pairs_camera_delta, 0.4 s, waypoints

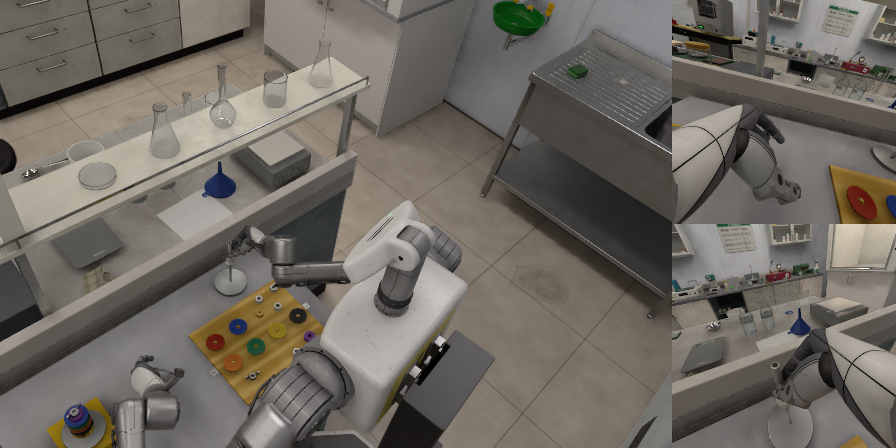R -320 82 1710, -75 49 45, -9 -75 66, 0, tips 16 38 135, 17 61 136, 7 48 73, -11 45 64. L -466 381 1506, 16 -1 99, 92 35 -15, 45, tips 12 -9 134, 16 -93 136, 7 -47 81, -11 -43 72. Camera 1523, 13 -66 -74

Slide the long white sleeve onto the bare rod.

R: position x=-5 y=+28 z=+33 rotation rx=+0.0 ry=+0.0 rz=+0.1 thumb thumb_x=+1 thumb_y=+8 thumb_z=-2 index index_x=+1 index_y=-8 index_z=-2 middle middle_x=+0 middle_y=+0 middle_z=+0 ring ring_x=+0 ring_y=+0 ring_z=+0 | L: position x=+1 y=+0 z=+0 grip=-1 thumb thumb_x=+0 thumb_y=+0 thumb_z=+0 middle middle_x=+0 middle_y=+0 middle_z=+0 ring ring_x=+0 ring_y=+0 ring_z=+0
